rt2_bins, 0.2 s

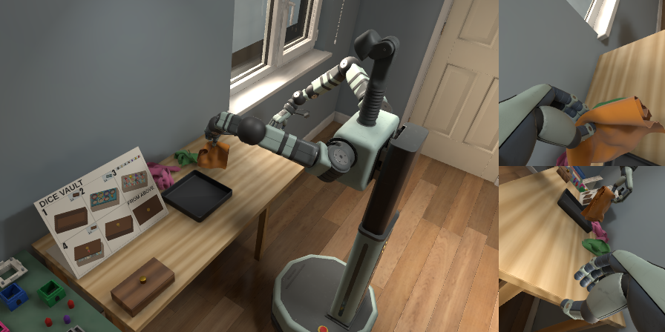R 521 -226 94, 5 19 -98, 34 92 19, 31, tips 13 17 104, 18 61 105, 3 61 105, -10 61 102. L 607 170 196, 7 -6 -100, -79 61 -9, 1, tips 12 -33 103, 19 -47 104, 5 -46 104, -8 -36 47. Base. Camera -263 1276 1194, 41 -67 -62, -82 -57 8

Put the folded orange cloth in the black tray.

0 128 128 128 128 128 128 157 128 128 128 128 128 128 128 128 128 128 128 128 132 140 128 127 128 143 255 128 128 128 128 128 128 128 128 128 128 128 128 128 128 128
